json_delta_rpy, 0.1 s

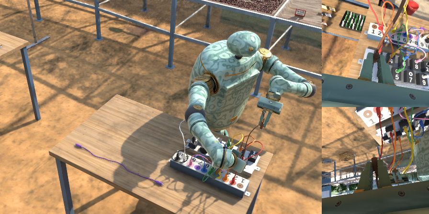R 533 -450 239, -7 76 -65, -99 -10 -1, 12. L 430 -160 234, 26 -71 -65, -93 -36 2, 12. Base. Camera 1119 -1431 1341, -59 53 -61, 64 76 4

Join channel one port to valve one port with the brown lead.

{"right": {"position": {"x": -0.4, "y": -0.4, "z": -23.9}, "rotation": {"roll": 0.3, "pitch": 0.1, "yaw": -0.2}, "grip": 0.00}, "left": {"position": {"x": -0.1, "y": -0.3, "z": -24.0}, "rotation": {"roll": 0.0, "pitch": -0.2, "yaw": -0.2}, "grip": 0.00}}
